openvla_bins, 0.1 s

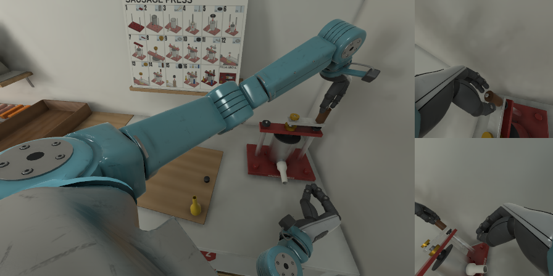R 280 138 446, 21 -61 76, 98 15 -15, 0, tips 14 42 123, 22 50 125, 4 50 125. L 379 -101 526, 4 75 66, -77 44 -46, 37, tips 15 -21 124, 24 -73 126, 6 -73 126. Base. Head 47 42. Camera 553, 0 -74 -67

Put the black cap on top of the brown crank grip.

128 128 128 128 128 128 0 128 128 128 128 128 128 128 128 128 121 125 123 128 129 129 92 128 128 128 128 128 128 128 128 128 128 128 128 128 128
